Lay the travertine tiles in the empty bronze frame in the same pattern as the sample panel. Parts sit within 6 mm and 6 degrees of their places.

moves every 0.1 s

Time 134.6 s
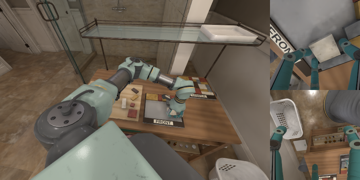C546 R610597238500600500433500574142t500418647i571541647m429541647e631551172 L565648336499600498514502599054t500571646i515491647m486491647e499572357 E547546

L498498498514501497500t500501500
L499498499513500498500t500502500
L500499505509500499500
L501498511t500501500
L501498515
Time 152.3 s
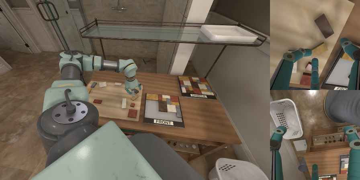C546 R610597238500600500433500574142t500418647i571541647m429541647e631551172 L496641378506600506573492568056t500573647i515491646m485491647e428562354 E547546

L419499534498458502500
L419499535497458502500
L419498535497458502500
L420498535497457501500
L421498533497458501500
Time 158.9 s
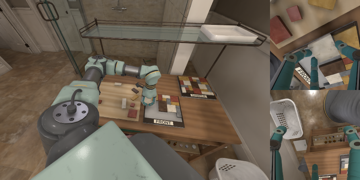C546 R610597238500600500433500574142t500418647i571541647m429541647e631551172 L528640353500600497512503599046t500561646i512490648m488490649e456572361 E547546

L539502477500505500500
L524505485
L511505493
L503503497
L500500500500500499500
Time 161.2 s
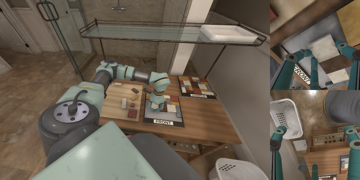C546 R610597238500600500433500574142t500418647i571541647m429541647e631551172 L537647349499600497515503599046t500561646i512490648m488490649e468578361 E547546

L499505499
hold
hold
hold
Lt500505500i504501500m497501500
Lt500508499i504502500
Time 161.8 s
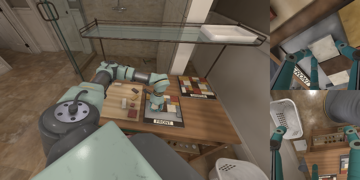C546 R610597238500600500433500574142t500418647i571541647m429541647e631551172 L537648348499600497515503599047t500562646i513490648m487490649e468579360 E547546

Lt500508499i504502500
Lt500507499i504501500m498500500
Lt500503500i501499499
Li499499499
Lt500500501i498499499
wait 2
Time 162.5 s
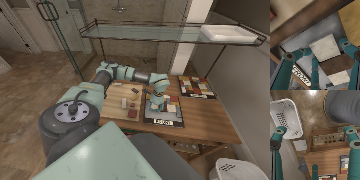C546 R610597238500600500433500574142t500418647i571541647m429541647e631551172 L537648348499600497515503599056t500571646i516491647m484491649e468578360 E547546

L499500499506500499500t500501501
L499500498511500498500
L499499497514500497500t500502500
L500498498513500497500
L501498504509500498500
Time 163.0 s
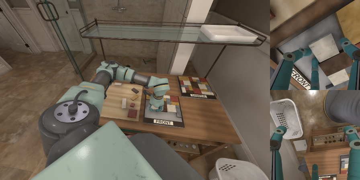C546 R610597238500600500433500574142t500418647i571541647m429541647e631551172 L537648348502599510515490598057t500573647i516491647m484491649e469578360 E547546

L502499511
L502499515502500500500
L502499516
L502499512m499500500
L501499508
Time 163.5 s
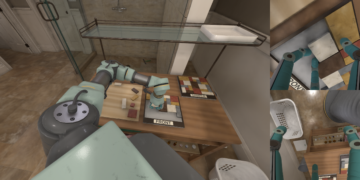C546 R610597238500600500433500574142t500418647i571541647m429541647e631551172 L538648354502599515515485598057t500574647i516491647m484491649e469578361 E547546

Lm498501500
L499498501i499502499
L499497499i498503499m497501500
L499496497i498504499
L499496497i498505499
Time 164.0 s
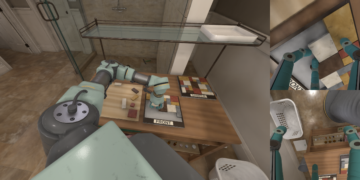C546 R610597238500600500433500574142t500418647i571541647m429541647e631551173 L538648354502599515515485598058t500574647i515491647m482490649e469578361 E547546

Li499504499m498501500
Li500502499
Li501500500
Li503497501
L500497499t500485500i507494493m490492497
L500492499t500477500i509493487m492493484
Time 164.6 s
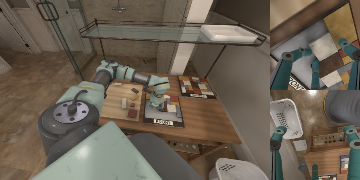C546 R610597238500600500433500574142t500418647i571541647m429541647e631551172 L538647354502599515515485598057t500565647i517491642m478489646e469577361 E547546

L498486499t500479500i508495488
L492481500500503500500t500485499m497497489
L481480501499508500500t500488497
L463485504498516501500t500488492m502501499
L445491507498524501500t500490491
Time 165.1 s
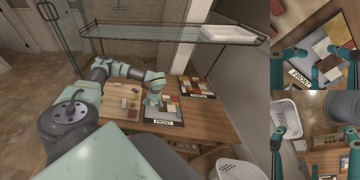C546 R610597238500600500433500574142t500418647i571541647m429541647e631551172 L531641355503599514526486596048t500539641i524487633m475485632e463573362 E547546

L428497508497531501500t500499500
L418499509497535501500t500499499
L413499509496537502500t500494495
L413498510497538502500t500491492
L414499510497539503500t500493494
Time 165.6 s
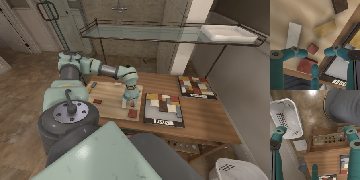C546 R610597238500600500433500574142t500418647i571541647m429541647e631551172 L497640359506600506570491570041t500531634i524486633m476486632e428563354 E547546

L414499510498539503500t500496497
L414499509498539503500t500498499
L413498510499538503500t500498500
L414498510499538504500t500499500e456476458
L415499509499538504500
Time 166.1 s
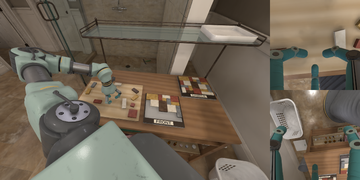C546 R610597238500600500433500574142t500418647i571541647m429541647e631551173 L460641364504600501597496522039t500528632i524486633m476486632e403551336 E547546

L424501508499535504500
L434505507500530503500
L454509505500522502500
L471512502501514501500
L487509500500507501500
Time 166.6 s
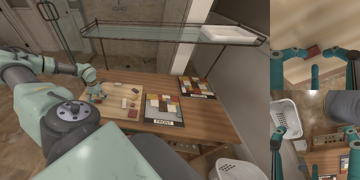C546 R610597238500600500433500574142t500418647i571541647m429541647e632551173 L437644367501600500599499486039t500527632i524486633m476486632e396545326 E547546

hold
L499500499
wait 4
L501498499
hold
hold
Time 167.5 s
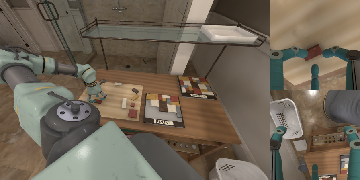C546 R610597238500600500433500574142t500418647i571541647m429541647e632551173 L437645367500600500599500485039t500527632i524486633m476486632e396545326 E547546

hold
L500506499501501500500
L501513499501502500500
L501516499
L501513499
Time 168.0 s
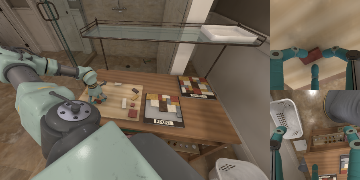C546 R610597238500600500433500574142t500418647i571541647m429541647e632551173 L437649367500600500599500483039t500527632i524486633m476486632e397546328 E547546

L500507498
L499503498
hold
hold
hold
Lt500496500i496502500m503502500
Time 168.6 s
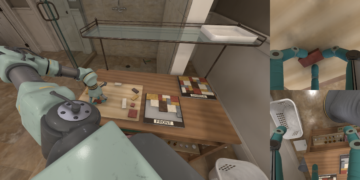C546 R610597238500600500433500574142t500418647i571541647m429541647e632551173 L437651367500600500599500483039t500527632i524487633m476486632e397547329 E547546

L500498499t500495500m504502500
Li495503500m504502500
Lt500497500m504502500
L500498499t500502500i499501499m501500500
Lt500500499i496502497m504502498
Lt500498498i494503496m506503496
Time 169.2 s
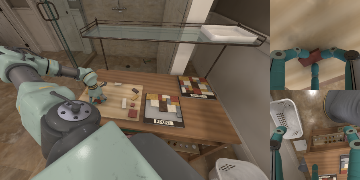C546 R610597238500600500433500574142t500418647i571541647m429541647e632551173 L437651367500600500599500483032t500524632i521489633m479488633e397547329 E547546

hold
hold
hold
L500492499
L501485499500499500500
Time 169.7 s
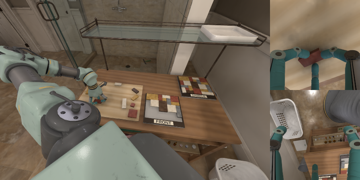C546 R610597238500600500433500574142t500418647i571541647m429541647e632551173 L437650367500600500599500483031t500524632i520489633m479488633e397547329 E547546

L507478499500496500500
L516476498500492500500e499501498
L533480499500484500500
L548487499500477500500
L563493499500469500500
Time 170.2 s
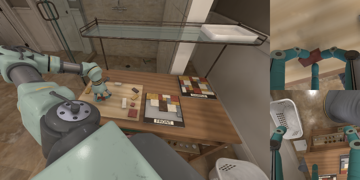C546 R610596238500600500433500574142t500418647i571541647m429541647e632551173 L449642367500600500600500503031t500524632i520489633m479488633e398547330 E547546

L571496499500465500500
L576498498500462500500
L577498498500461500500
L577498498500461500500e553523542
L577498498501461500500
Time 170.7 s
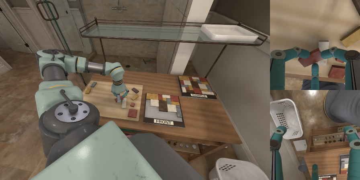C546 R610597238500600500433500574142t500418647i571541647m429541647e631551173 L481642366500600500583500556031t500524632i520489633m479488633e415558346 E547546

L577498499501461500500
L577499498501461500500
L577499498500461500500
L576498498500461500500
L569498499500465500500
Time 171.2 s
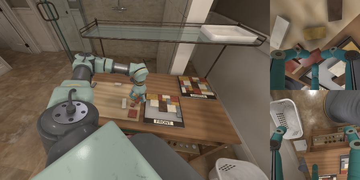C546 R610598238500600500433500574142t500418647i571541647m429541647e631551172 L513642366499600500540501592031t500524632i520489633m479488633e442567359 E547546

L558499499501470499500
L541503499501479499500
L524507498501487499500
L511507499500494500500
hold
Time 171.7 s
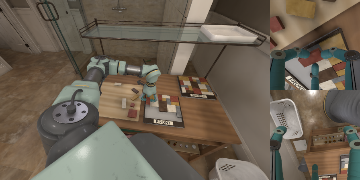C546 R610597238500600500433500574142t500418647i571541647m429541647e631551172 L528645365500600500515500599031t500524632i520489633m479488633e458573361 E547546

hold
L499499499
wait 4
L498499500
hold
hold
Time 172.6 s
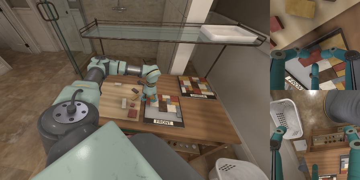C546 R610598238500600500433500574142t500418647i571541647m429541647e631551172 L527645366500600500515500599031t500524632i520489633m479488633e458573361 E547546

hold
L499502498499499499500
L499506498
L498508498
L499508499
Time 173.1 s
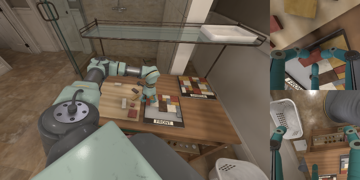C546 R610598238500600500433500574142t500418647i571541647m429541647e631551172 L527647365500600499514501599031t500524632i520489633m479488633e458574361 E547546

L501505500
L503503501
L503502501
L501503501
L499503500
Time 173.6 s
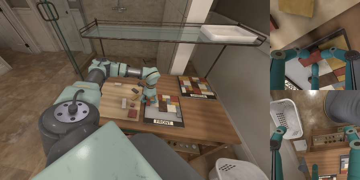C546 R610598238500600500433500574142t500418647i571541647m429541647e631551172 L528649366500600499514501599031t500524632i520489633m479488633e459575361 E547546

L497502500
L497500499500500499500
hold
hold
hold
Lt500498499i495502497m504502498
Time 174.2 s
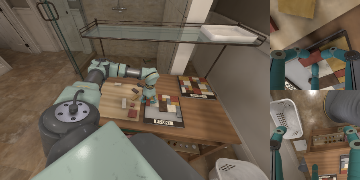C546 R610597238500600500433500574142t500418647i571541647m429541647e631551172 L527650366501600499514501599031t500524632i520489633m479488633e458576360 E547546

Lt500499499i498501499m502501499
Lt500501500i501500500m499500500
Lt500502500i502499500m498499500
Lt500504500i503498500m497498500
Lt500503500i503497500
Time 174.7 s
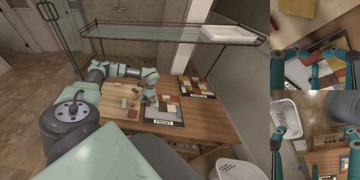C546 R610598238500600500433500574142t500418647i571541647m429541647e631551172 L527650366501600499514501599035t500526632i522489633m477488633e458576360 E547546

Lm499499500
Lt500500501
Lt500500501
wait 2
L500493500
L499486500
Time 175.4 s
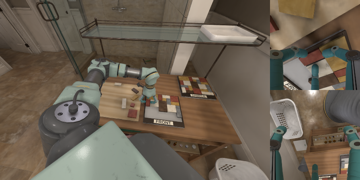C546 R610598238500600500433500574142t500418647i571541647m429541647e631551172 L527649366501600499514501599039t500527633i524487633m476487633e458575360 E547546

L493480502
L484479506
L468485512500501500500
L453491520
L438497525
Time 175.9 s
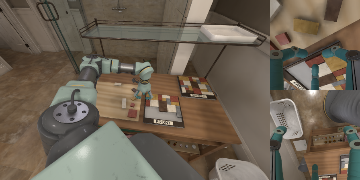C546 R610598238500600500433500574142t500418647i571541647m429541647e631551172 L516643371501600499515501599039t500527633i524486633m476487633e449571360 E547546

L430499529500501501500
L426499531
L425498531500502501500
L425498531
L425498531501502500500
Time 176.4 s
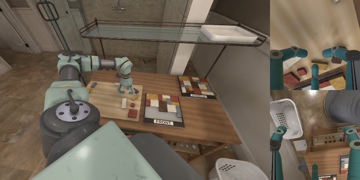C546 R610597238500600500433500574142t500418647i571541647m429541647e631551172 L485643385500600499517501599039t500527633i524486633m476487633e428564353 E547546

L425499531
L425499531501501500500
L425498531
L426498531500501500500
L426498531
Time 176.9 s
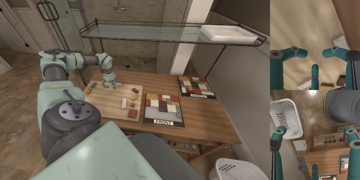C546 R610597238500600500433500574142t500418647i571541647m429541647e631551172 L454643399501600499518501598039t500527633i524486633m476487633e415558346 E547546

L426498531501502501500
L425498531
L426498530501502501500
L433498527
L444499522
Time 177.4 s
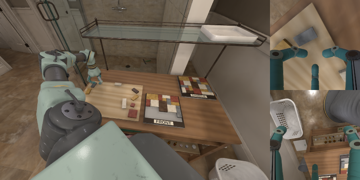C546 R610597238500600500433500574142t500418647i571541647m429541647e632551172 L423643412501600499520501598039t500527633i524486633m476487633e416559346 E547546

L460502516501501501500
L475505509
L488504504
hold
L499499499
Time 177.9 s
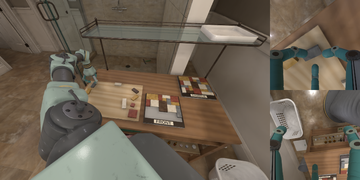C546 R610597238500600500433500574142t500418647i571541647m429541647e631551172 L415645416500600500521500598039t500527633i524486633m476487633e421564349 E547546

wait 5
L501498498
hold
hold
hold
L501505499500501500500
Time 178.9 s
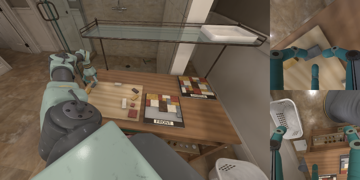C546 R610597238500600500433500574142t500418647i571541647m429541647e631551172 L415645416500600500521500598039t500527633i524486633m476487633e421564349 E547546

L500512499500502500500
L501516499
L499513498
L500507498
hold
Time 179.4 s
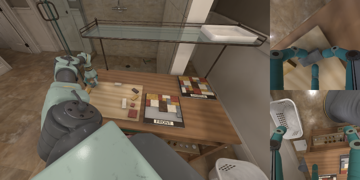C546 R610597238500600500433500574142t500418647i571541647m429541647e631551172 L415651416500600500523500597039t500527633i524486633m476487633e423567350 E547546

hold
hold
Lt500495500i495502500m505502500
hold
Lt500495500i495502500m505502500
Lt500501499i499501499m501501499
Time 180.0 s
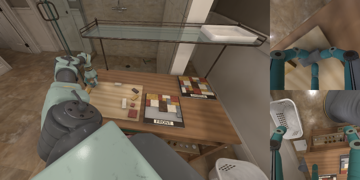C546 R610597238500600500433500574142t500418647i571541647m429541647e631551172 L415651416500600500523500597031t500523633i521488633m479488634e423567350 E547546

Lt500500498i496502497m504502497
Lt500498498i494504496m506504496
Li494503497
hold
hold
Lm506502497
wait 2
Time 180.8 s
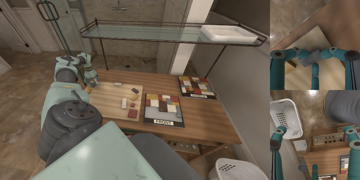C546 R610597238500600500433500574142t500418647i571541647m429541647e631551172 L415651416500600500523500597031t500524632i521489633m479489633e423567350 E547546

L500492499
L502485498
L507478495500503500500
L516476489500506500500
L533480480500512499500
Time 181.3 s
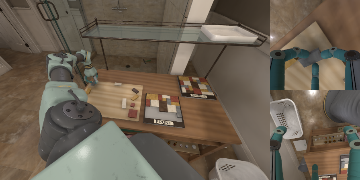C546 R610597238500600500433500574142t500418647i571541647m429541647e631551172 L418645414499600500527500596031t500524632i521489633m479489633e419563348 E547546

L549486472500517499500
L565492464500523499500
L573495460500526500500
L578497456500528500500
L579498456500528500500
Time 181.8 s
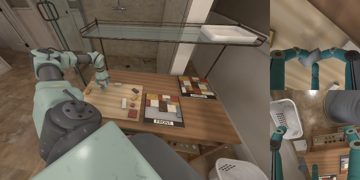C546 R610597238500600500433500574142t500418647i571541647m429541647e631551172 L446642399499600500558500581031t500524632i521489633m479489633e412556343 E547546

L579499456500528499500
L578499456499528499500
L578499456499528499500
L578498456499528500500
L578498456500528500500e537520522
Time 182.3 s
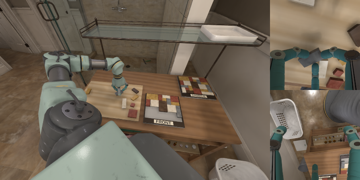C546 R610597238500600500433500574142t500418647i571541647m429541647e631551173 L479642381500600500586500551031t500524632i521489633m479489633e418561348 E547546

L578498457500528500500
L578498457500528500500
L578498457500528500500
L578498456500528500500
L576498457500528499500
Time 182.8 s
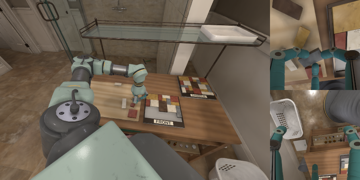C546 R610598238500600500433500574142t500418647i571541647m429541647e631551172 L512642362499600501599501512031t500524632i521489633m479489633e440570358 E547546

L569499461499525499500
L559499467500521500500
L541503477500515500500
L525507485500510500500
L511507493
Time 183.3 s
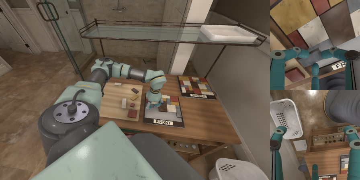C546 R610598238500600500433500574142t500418647i571541647m429541647e631551172 L532644351499600500599501486031t500524632i521489633m479489633e463575361 E547546

hold
hold
hold
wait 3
L498499500
hold
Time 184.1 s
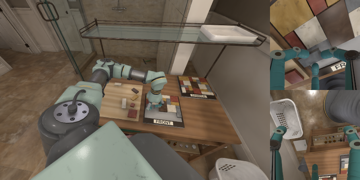C546 R610598238500600500433500574142t500418647i571541647m429541647e631551172 L533645351500600500599500485031t500524632i521489633m479489633e464576361 E547546

hold
hold
L499503499
L499507498500500499500
L499509498
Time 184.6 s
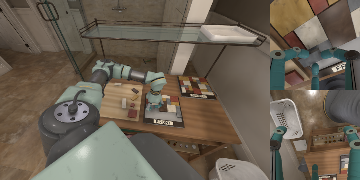C546 R610598238500600500433500574142t500418647i571541647m429541647e631551172 L533647350500600500599500485031t500524632i521489633m479489633e464577361 E547546

L499508499
L500505502
L500504503
L500503502
L499503501
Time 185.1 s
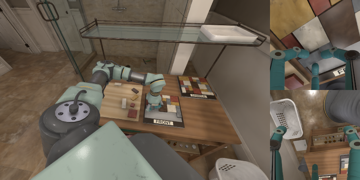C546 R610598238500600500433500574142t500418647i571541647m429541647e631551172 L533649351501600500599499485031t500524632i521489633m479489633e463578360 E547546

L498503500
L496502500
hold
hold
Li494501497
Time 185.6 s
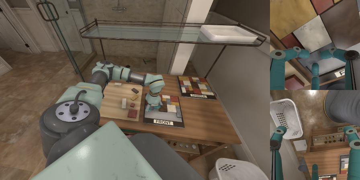C546 R610598238500600500433500574142t500418647i571541647m429541647e631551172 L532650351501600500599499485030t500523632i521490632m479489633e463579360 E547546

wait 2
Lt500499500i497500499m503501499
Lt500501500i500501500m501500500
Lt500502500i501499500m499499500
Lt500503500i503498500m497498500
Lt500503500
